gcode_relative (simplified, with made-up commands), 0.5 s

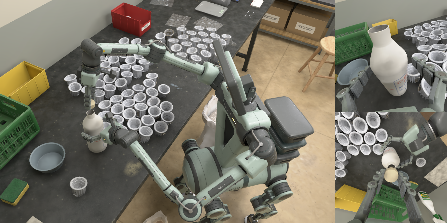R 686 -135 292, 17 2 -98, 36 93 8, 37. L 691 -132 137, 52 -74 -42, -81 -58 1, 109. Camera 633 746 1140, -20 -65 -73, -97 26 4

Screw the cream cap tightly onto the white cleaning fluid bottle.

T1 G91 G1 X0.0 Y-0.2 Z0.0 A0.0 B0.0 C0.0 S28.1
T2 G91 G1 X1.3 Y-1.7 Z0.1 A0.0 B0.0 C0.0 S78.0
